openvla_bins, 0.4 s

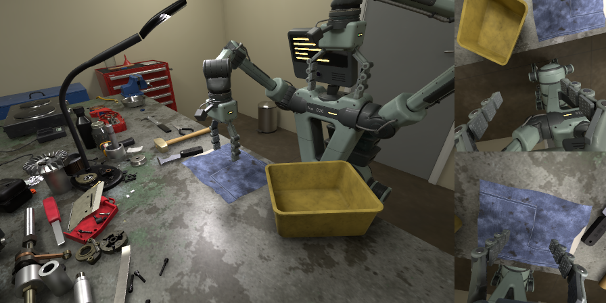R -5 -2 714, 8 87 49, -59 -35 73, 86. L 272 -149 593, 8 87 49, -60 -35 72, 116. Camera 1316, -8 -87 -49

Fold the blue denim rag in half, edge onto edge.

172 143 73 127 128 128 63 128 128 128 128 128 128 255
